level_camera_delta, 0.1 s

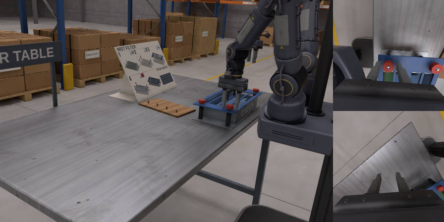R 512 298 1829, 0 100 0, 39 0 -92, 39. L 286 396 1246, -1 100 0, -83 -1 56, 43. Base. Camera 491, 2 33 94, 100 -5 0

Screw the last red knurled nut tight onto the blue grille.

R500500500 L500499500500438501500 B500500500
